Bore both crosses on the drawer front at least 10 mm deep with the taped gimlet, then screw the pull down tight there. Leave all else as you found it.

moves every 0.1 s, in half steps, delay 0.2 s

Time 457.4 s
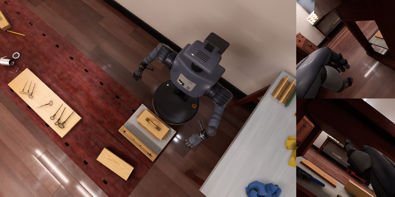C574 R475886410463561430471421446000t554600578i523547556m505545553r488542547l471544550e533808457 L587846268478597487583525549021t515471624i521435625m504435625r488435622l472433609e656815352

R500540500e502540502 L500540500e500542500
R500542500e502540502 L500540500e500542500
R500544500e500542500 L500542500e500542500
R500544500e500542500 L500544500e500542500
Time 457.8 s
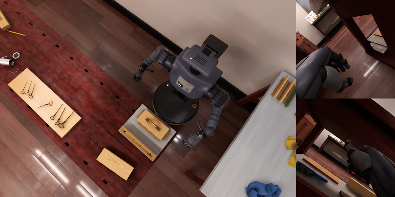C574 R475896410463561430471421446000t554600578i523547556m505545553r488542547l471544550e533817457 L587855268478597487583525549021t515471624i521435625m504435625r488435622l472433609e656824352

R500542500e500542500 L500544500e500542500
R500540500e502540502 L500542500e500542500
R500540500e502540502 L500540500e500542500
R500542500e500542500 L500542500e500542500
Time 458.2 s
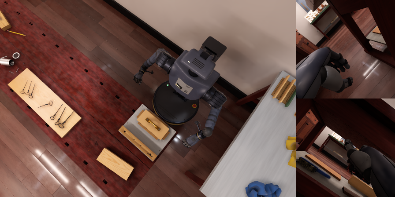C574 R475905410463561430471421446000t554600578i523547556m505545553r488542547l471544550e533826457 L587865268478597487583525549021t515471624i521435625m504435625r488435622l472433609e656833352

R500542500e500542500 L500542500e500542500
R500542500e502540502 L500542500e500542500
R500544500e500542500 L500542500e500542500
R500542500e500542500 L500542500e500542500
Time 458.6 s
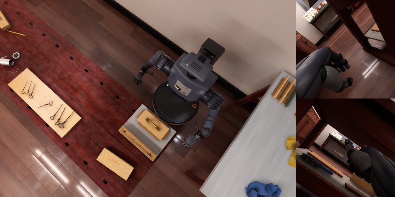C574 R475914410463561430471421446000t554600578i523547556m505545553r488542547l471544550e533835457 L587874268478597487583525549021t515471624i521435625m504435625r488435622l472433609e656843352

R500540500e502540502 L500540500e500542500
R500538500e504540504 L500538500e500542500
R500536500e504538506 L500536500e500542500
R500530500e506532508 L500530500e500540498
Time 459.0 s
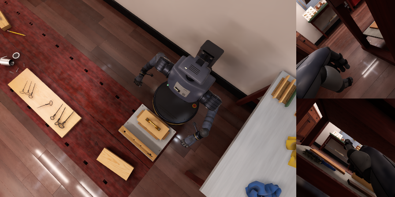C574 R475923410463561430471421446000t554600578i523547556m505545553r488542547l471544550e533844457 L587883268478597487583525549021t515471624i521435625m504435625r488435622l472433609e656852352

R500524500e504524506 L500524498e500530498
R500516500e502516502 L500516498e500518500
R500510500e500510500 L500510500e500508500
Le500504502
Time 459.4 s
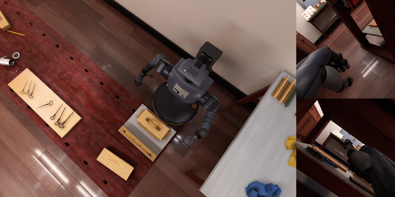C574 R475929410463561430471421446000t554600578i523547556m505545553r488542547l471544550e534851459 L587889267478597487583525549021t515471624i521435625m504435625r488435622l472433609e656860352

hold
hold
Le512494496
Le546480478
L502502500e574464461
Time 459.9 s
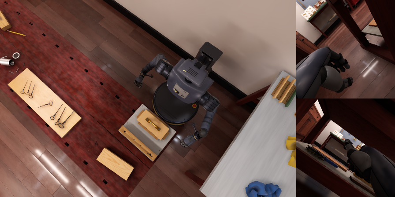C574 R475930410463561430471421446000t554600578i523547556m505545553r488542547l471544550e534852459 L587889267478597487583525549021t515471624i521435625m504435625r488435622l472433609e656861352

Le580456453
Le575452449
Le567448445
Le559448443
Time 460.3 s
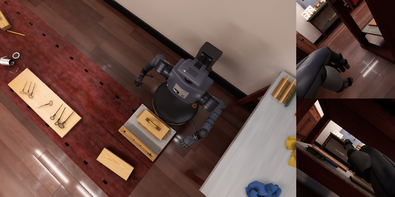C574 R475930410463561430471421446000t554600578i523547556m505545553r488542547l471544550e534852459 L587889267478597487583525549021t515471624i521435625m504435625r488435622l472433609e669855344

Le551448441
Le543448440
Le537450442
Le529454446
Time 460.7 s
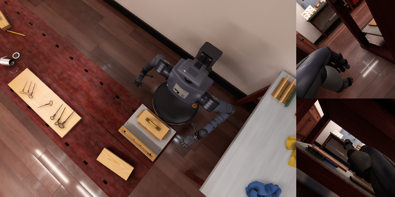C574 R475930410463561430471421446000t554600578i523547556m505545553r488542547l471544550e534852459 L587889267478597487583525549021t515471624i521435625m504435625r488435622l472433609e682844332

Le523456448
Le519456450
Le514458452
Le510462454
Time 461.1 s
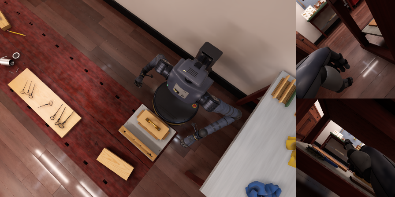C574 R475930410463561430471421446000t554600578i523547556m505545553r488542547l471544550e534852459 L587889267478597487583525549021t515471624i521435625m504435625r488435622l472433609e688834320

L500500500500500500500
hold
hold
hold
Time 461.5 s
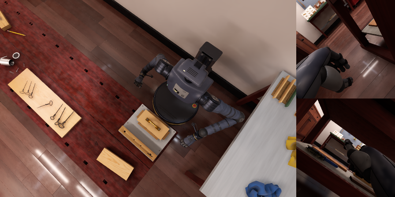C574 R475930410463561430471421446000t554600578i523547556m505545553r488542547l471544550e534852459 L587889268478597487583526549021t515471624i521435625m504435625r488435622l472433609e690830315

hold
hold
Le496510512
Le490528534
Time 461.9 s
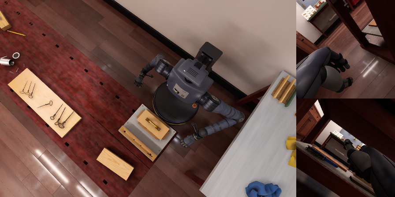C574 R475930410463561430471421446000t554600578i523547556m505545553r488542547l471544550e534852459 L587889268478597487583526549021t515471624i521435625m504435625r488435622l472433609e689830316

Le483542550
Le477548556
Le471550558
L500500500e463552560
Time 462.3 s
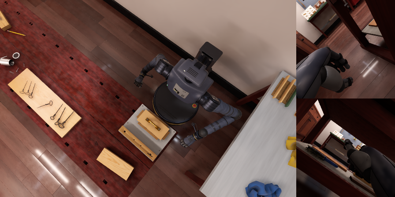C574 R475930410463561430471421446000t554600578i523547556m505545553r488542547l471544550e534852459 L587889268478597487583526549021t515471624i521435625m504435625r488435622l472433609e687835322

Le455552562
Le445552561
Le437554561
Le429552559
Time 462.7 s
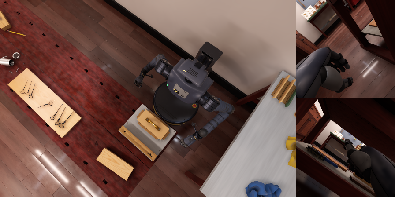C574 R475930410463561430471421446000t554600578i523547556m505545553r488542547l471544550e534852459 L587889268478597487583526549021t515471624i521435625m504435625r488435622l472433609e680846335

Le421550555
Le434536541
hold
hold
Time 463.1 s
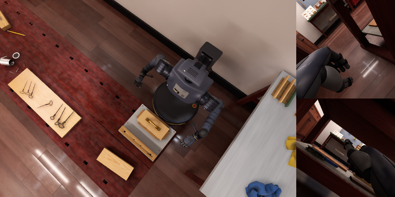C574 R475930410463561430471421446000t554600578i523547556m505545553r488542547l471544550e534852459 L587889268478597487583526549021t515471624i521435625m504435625r488435622l472433609e665857347

hold
hold
R486512516504522494500
R470524534510546486500
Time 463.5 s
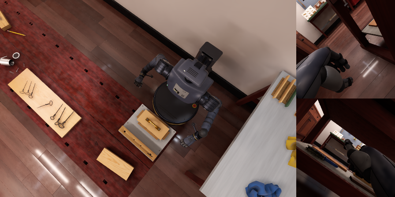C574 R475930410463561430471421446000t554600578i523547556m505545553r488542547l471544550e534852459 L587889268478597487583526549021t515471624i521435625m504435625r488435622l472433609e661859350

R455534550514564480500
R445540557518576476500
R443542561518580474500
R445540559518576476500
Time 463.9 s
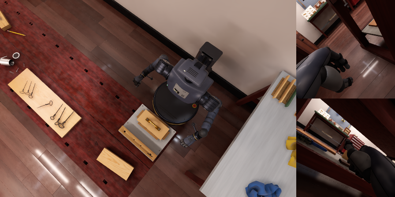C574 R467936419449571451445430455000t554600578i523547556m505545553r488542547l471544550e542853457 L587889268478597487583526549021t515471624i521435625m504435625r488435622l472433609e661859350

R456532548516562480500
R468524534512546486500
R482514518506526492500
hold
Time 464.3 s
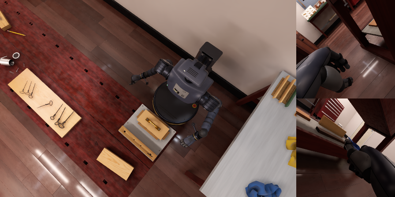C574 R456944431447583486418445482000t554600578i523547556m505545553r488542547l471544550e553858447 L587889268478597487583526549021t515471624i521435625m504435625r488435622l472433609e661859350

R500500500502502500500
hold
hold
hold
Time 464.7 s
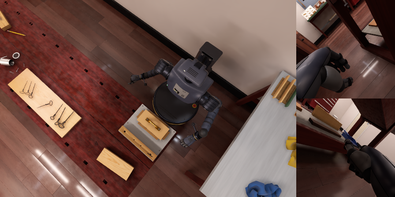C574 R455945433448585492416447488000t554600578i523547556m505545553r488542547l471544550e554860441 L587889268478597487583526549021t515471624i521435625m504435625r488435622l472433609e661859350

hold
R518484482502488498500
R540470460504474494500
R561456443506462492500
R571448431506454490500
